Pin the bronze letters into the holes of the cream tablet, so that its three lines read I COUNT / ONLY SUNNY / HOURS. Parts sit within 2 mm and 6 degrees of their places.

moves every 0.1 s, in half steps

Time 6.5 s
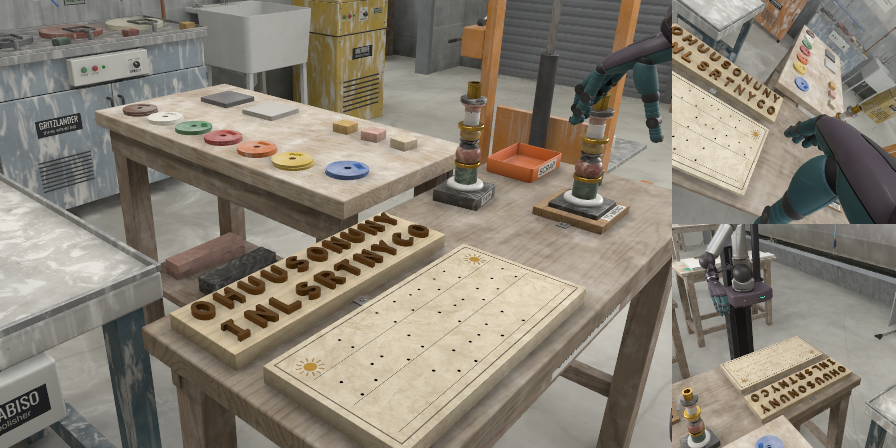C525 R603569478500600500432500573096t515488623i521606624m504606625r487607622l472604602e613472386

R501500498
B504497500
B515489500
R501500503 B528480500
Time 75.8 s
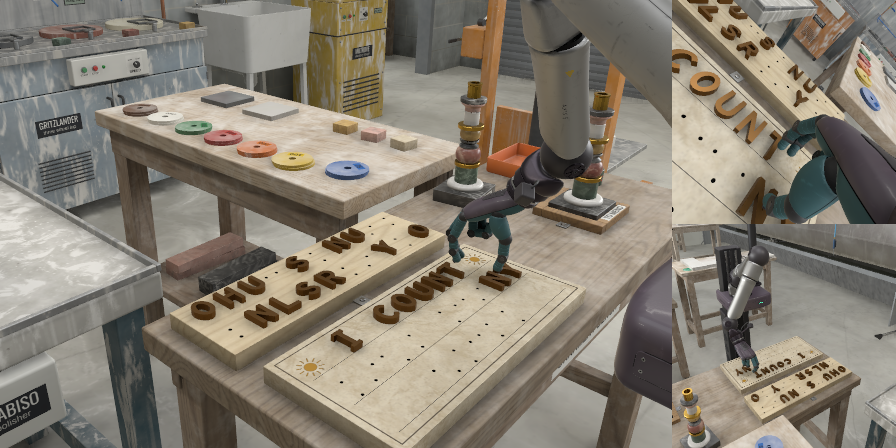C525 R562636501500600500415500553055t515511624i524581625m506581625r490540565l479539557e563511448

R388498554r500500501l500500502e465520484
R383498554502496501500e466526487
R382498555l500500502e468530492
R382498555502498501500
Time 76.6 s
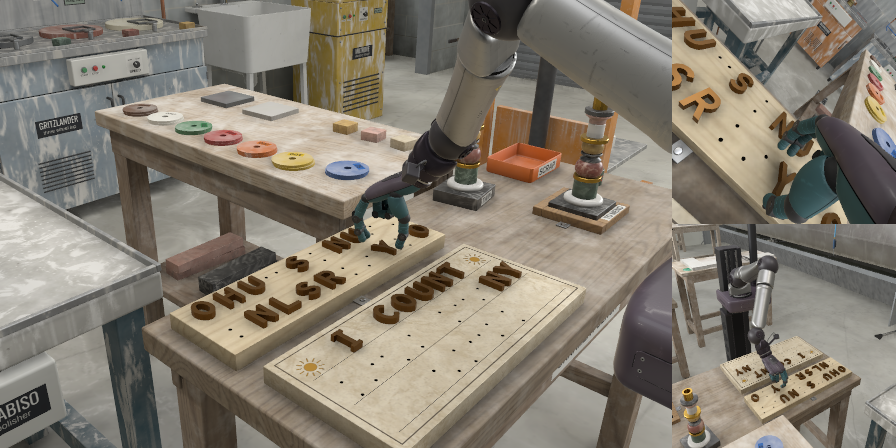C525 R522636520500600499413501549055t515511624i524581625m506582625r490540566l479539559e553523446

R394498550
R410500543
R431506531
R455510521
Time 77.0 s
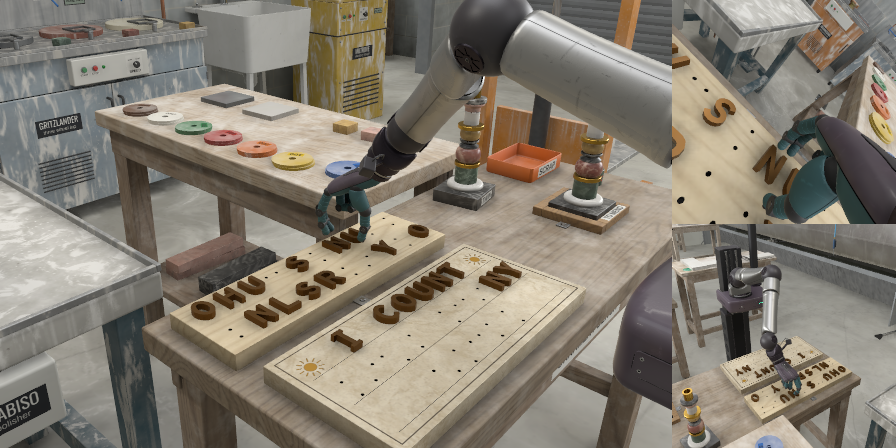C525 R507637527500600499412501548055t515511624i524581625m506582625r490540566l479539559e549533447

R478508511
hold
hold
hold
hold
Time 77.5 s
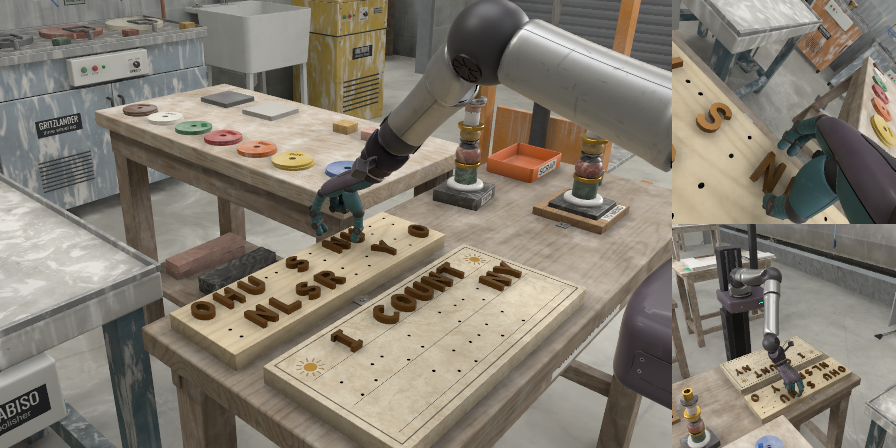C525 R505637528500600500413500548055t515511624i524581625m506582625r490540566l479539559e549536447

hold
R502498501500498500500
hold
R504500502
R504500500
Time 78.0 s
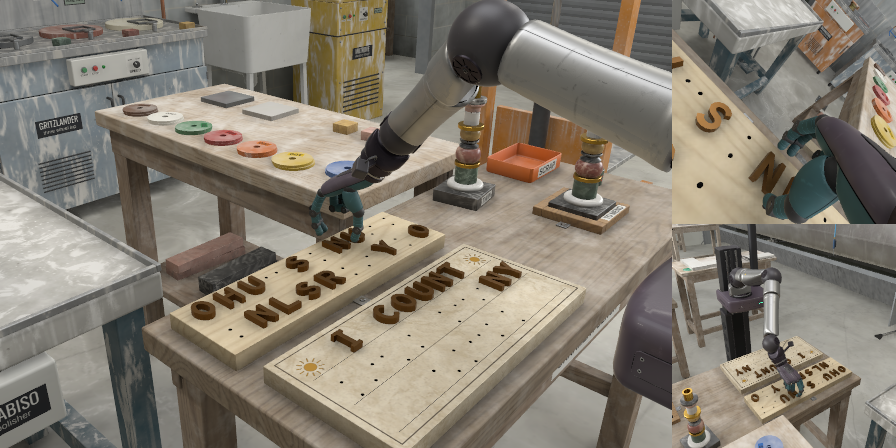C525 R505638529500600500412500548055t515511624i524581625m506582625r490540566l479539559e549536448

hold
hold
hold
R501508498
R501518498
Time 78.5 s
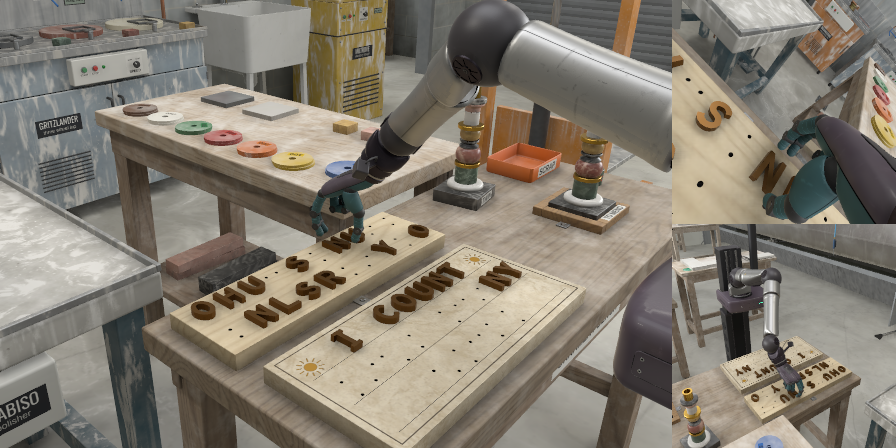C525 R505638529500600500412500548055t515511624i524581625m506582625r490540566l479539559e549536448

R502524496
R503522499t500505500i500495500m500495500
R503514499
Rt500505500i500495500m500495500
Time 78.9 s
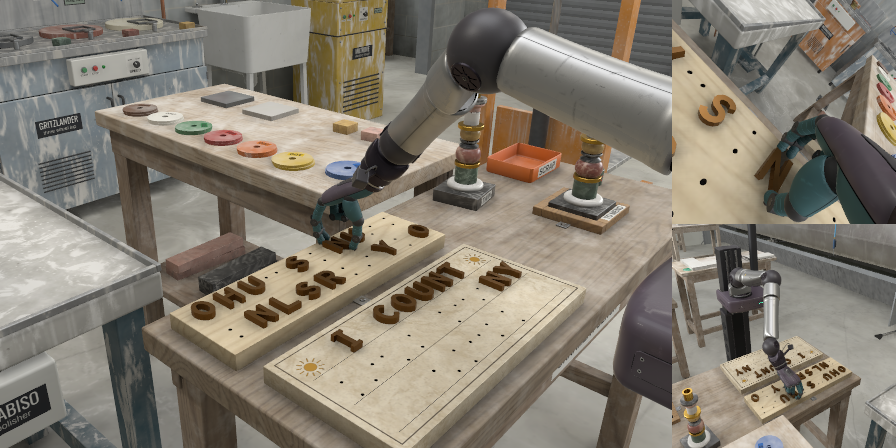C525 R505642529500600500412500548048t515515624i524578625m506577625r490540566l479539559e549539449

Rt500504500i500495500m500495500
Rt500499500i500501500
Ri500501500m500495500
Rm500495500
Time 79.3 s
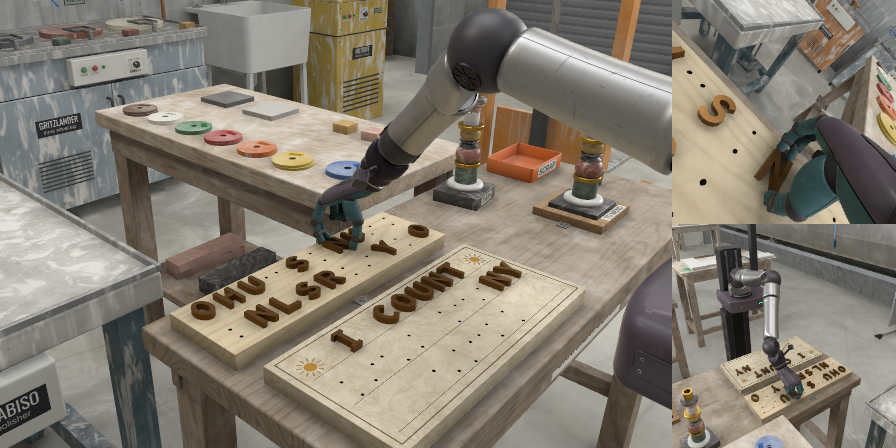C525 R505642529500600500412500548046t515515624i524578625m506573625r490540566l479539559e549539449

Rt500501500m501500500
Rt501506500i500498500m500499500r500500499
R504486497t501511499i499496500m500497499r500500497l500500497
R504472497t501512499i499494500m500495499
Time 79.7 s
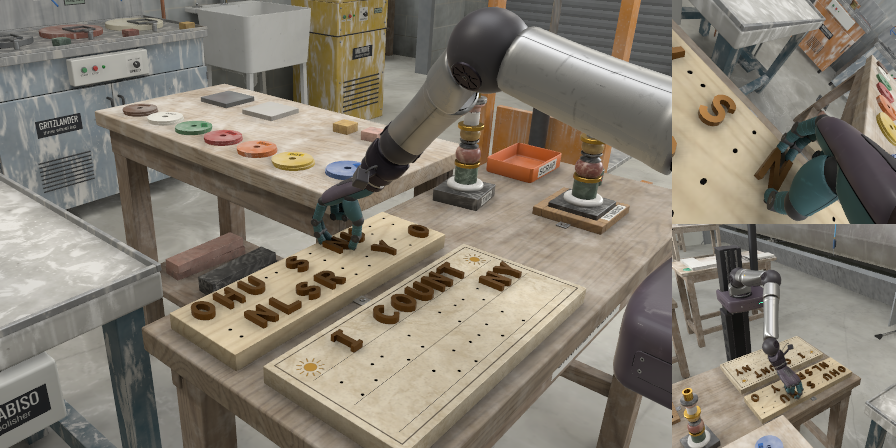C525 R505641529500600500412500548043t515517624i523577625m506573625r490540564l479539558e549539449

R504460497m500494498r500500497e496478486
R510460494t500511498i500493499m500492498r500500497l501501498
R525472482t500512498l501501498
R546480468r500500497l501501498
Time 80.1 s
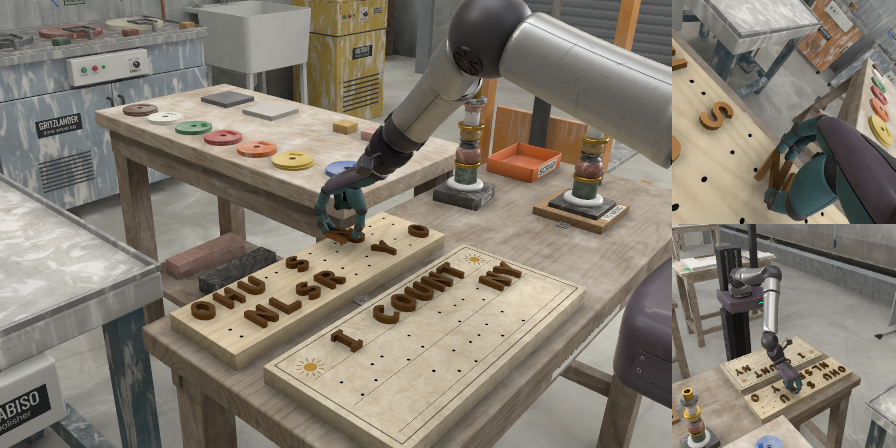C525 R507636527500600500412500548042t515517624i524575625m506572625r490540561l479540555e549534447

R574490451l500500498
R594494439r500501497l500500498e521434486
R605498429e522436484
R607500426r500501498l500501498e524442485
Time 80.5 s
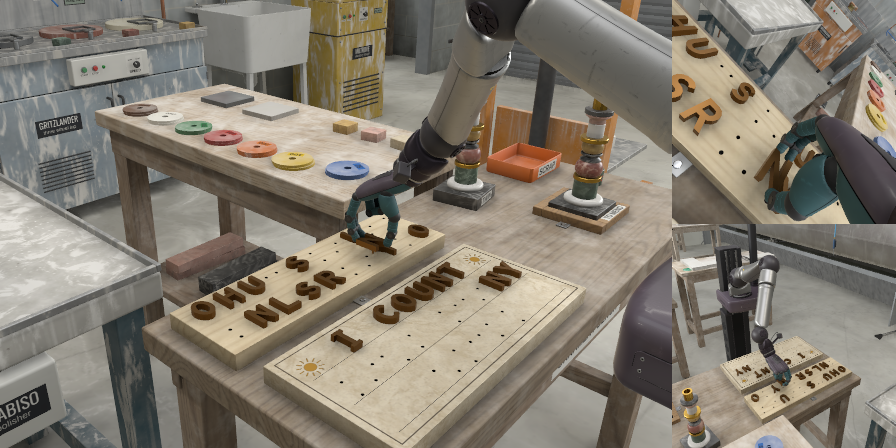C525 R522635517500600500412500548042t515517624i524575625m506572625r490541558l479541553e552522444

R606498425e524448488
R606500427e525454491
R606498427r500501499e524458493
R608500428e522466496
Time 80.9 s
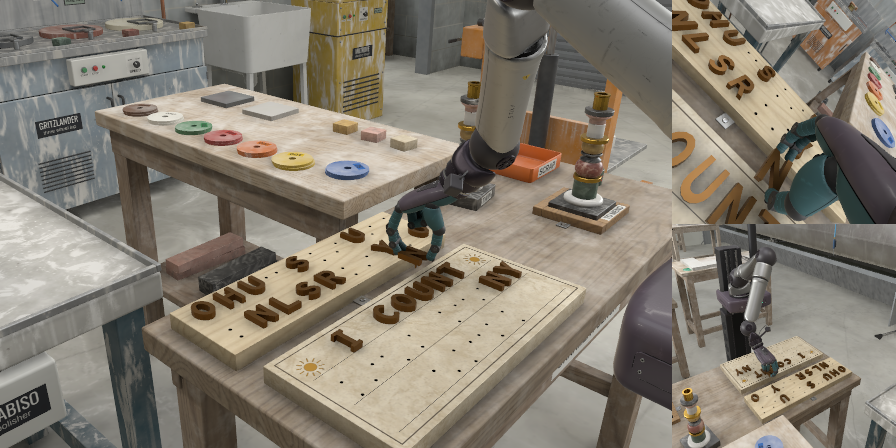C525 R540635504500600500412500548042t515517624i524575625m506572625r490541557l478541551e556514442

R608498428e522472498
R605500429500502500500t501512498r499502499
R595500435
R583502442
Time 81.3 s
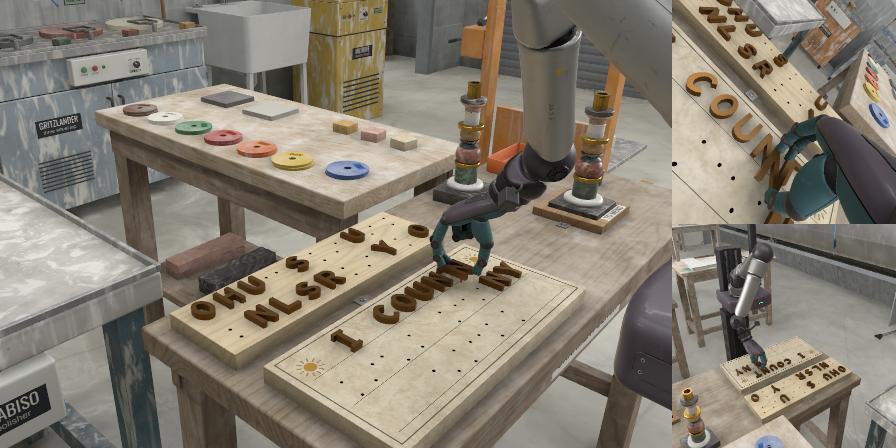C525 R558635493500600501413499549042t515517624i524575625m506572625r490543556l478541551e560509442

R564506457
R545510472
R524510485
R511506492
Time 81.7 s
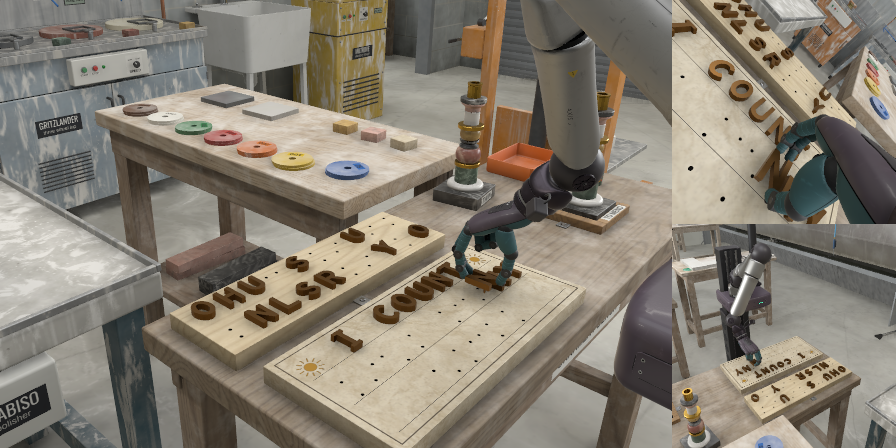C525 R565637488500600501413500549042t515517624i524575625m506572625r490543556l478541551e562509444

hold
hold
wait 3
R502500501
R500504500500504500500
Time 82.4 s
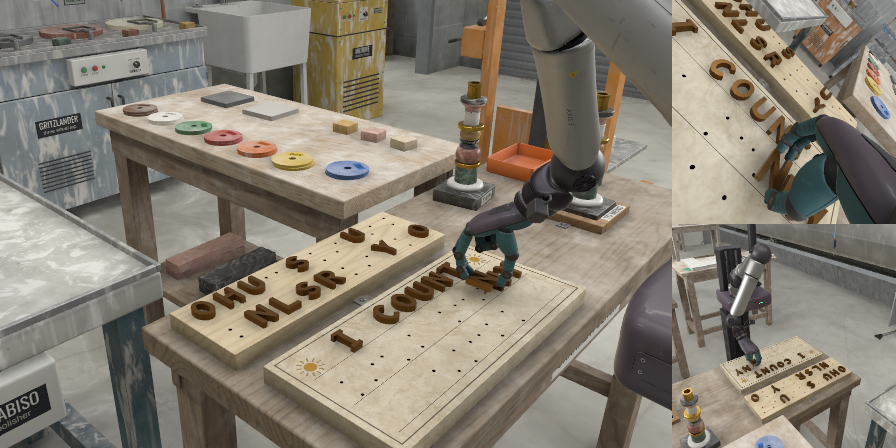C525 R565637488500600500413500549042t515517624i524575625m506572625r490543556l478541551e562510444

R500508500500506500500
R501510498
R501512498
R503512499
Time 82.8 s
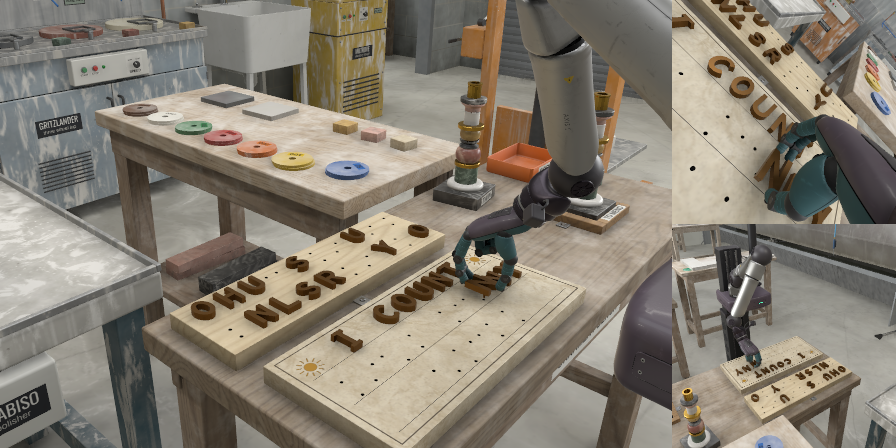C525 R565639488500600500414500551042t515517624i524575625m506572625r490543556l478541551e561511445

R502512501
R503512499
R501514498
R501512498
